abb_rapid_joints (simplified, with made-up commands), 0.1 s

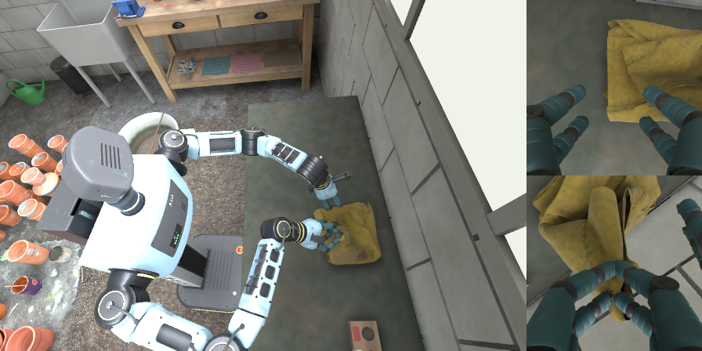R joints 88 23 -91 100 39 -71 26, 596 13 1000, 76 16 -63, 24 83 51, 0, tips 18 -4 131, 19 5 133, -19 7 130, -19 -10 130. L joints 66 24 -50 86 44 -104 143, 604 156 985, 37 8 -93, 20 -98 0, 55, tips 18 36 131, 19 -35 131, -19 -35 131, -19 35 131. Torso joints 670. Base. Camera 486 -233 1805, -14 49 -86, 99 8 -11
T_ROB_R: MoveAbsJ [87.9,22.5,-90.8,100.3,39.1,-70.5,25.9], v10, fine, tool0;
T_ROB_R: g_MoveTo 0.0;
T_ROB_R: Set_thumb [18.3,-3.9,130.8];
T_ROB_R: Set_index [18.6,4.8,132.8];
T_ROB_R: Set_middle [-18.6,6.7,129.7];
T_ROB_R: Set_ring [-18.6,-9.5,130.5];
T_ROB_L: MoveAbsJ [66.1,24.4,-50.0,86.5,44.1,-103.5,143.2], v10, fine, tool0;
T_ROB_L: g_MoveTo 55.1;
T_ROB_L: Set_thumb [18.3,35.9,131.1];
T_ROB_L: Set_index [18.6,-35.3,131.5];
T_ROB_L: Set_middle [-18.6,-35.4,131.2];
T_ROB_L: Set_ring [-18.6,35.3,131.3];
Set_torso [669.9];
Set_base [0.0,0.0,0.0];

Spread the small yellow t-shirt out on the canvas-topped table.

T_ROB_R: MoveAbsJ [87.0,26.6,-86.4,100.5,44.5,-71.1,29.0], v200, fine, tool0;
T_ROB_R: Set_thumb [18.4,25.4,109.7];
T_ROB_R: Set_index [18.6,-38.2,94.4];
T_ROB_R: Set_middle [-18.6,-30.3,99.5];
T_ROB_R: Set_ring [-18.6,29.9,99.8];
T_ROB_L: MoveAbsJ [64.1,24.4,-50.9,87.7,42.3,-101.7,144.5], v80, fine, tool0;
T_ROB_L: g_MoveTo 54.0;
T_ROB_L: Set_thumb [18.3,35.3,131.1];
T_ROB_L: Set_index [18.6,-34.7,131.5];
T_ROB_L: Set_middle [-18.6,-34.4,131.2];
T_ROB_L: Set_ring [-18.6,34.3,130.9];
Set_base [0.0,-0.2,0.0];
